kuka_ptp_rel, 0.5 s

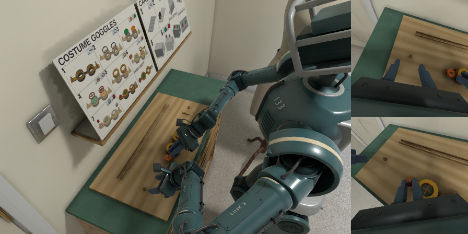R joints 49 22 -83 106 19 -57 -131, 447 65 75, 53 48 -70, 66 -75 0, 14. L joints 84 62 -120 129 19 -63 -84, 436 243 101, 64 2 -76, 3 -100 0, 50. Torso joints 444. Base. Camera 196 625 911, 27 -65 -71, -92 -39 0

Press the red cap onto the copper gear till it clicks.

R: PTP_REL {A1 0.51, A2 -1.12, A3 -0.11, A4 -1.46, A5 0.29, A6 -0.09, A7 -0.36}
R: GRIP(11.2)
